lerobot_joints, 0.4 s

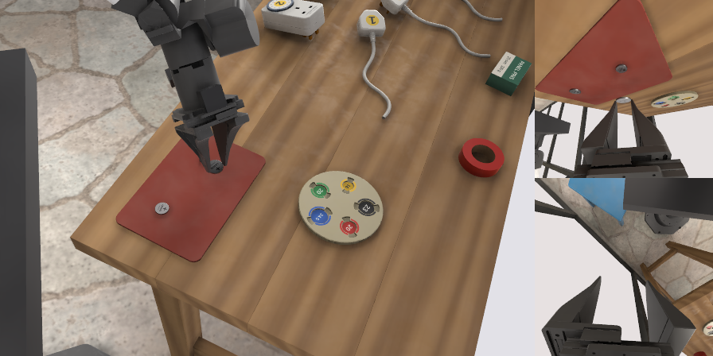R joints -24 5 103 71 90 -24, 288 -418 959, 2 0 -100, -1 100 0, 75. L joints 13 19 117 21 55 -54, 418 145 846, 17 -63 -76, 96 27 0, 23. Camera 337 -310 1447, 20 55 -81, 96 -26 6
{"right_j1.pos": -23.7, "right_j2.pos": 4.6, "right_j3.pos": 103.5, "right_j4.pos": 71.1, "right_j5.pos": 89.5, "right_j6.pos": -24.2, "right_grip.pos": 100, "left_j1.pos": 13.4, "left_j2.pos": 19.1, "left_j3.pos": 117.4, "left_j4.pos": 21.0, "left_j5.pos": 55.4, "left_j6.pos": -54.1, "left_grip.pos": 31}

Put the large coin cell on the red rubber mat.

{"right_j1.pos": -23.7, "right_j2.pos": 4.6, "right_j3.pos": 103.5, "right_j4.pos": 71.1, "right_j5.pos": 89.5, "right_j6.pos": -24.2, "right_grip.pos": 100, "left_j1.pos": 13.4, "left_j2.pos": 20.2, "left_j3.pos": 118.0, "left_j4.pos": 19.3, "left_j5.pos": 55.2, "left_j6.pos": -54.1, "left_grip.pos": 28}
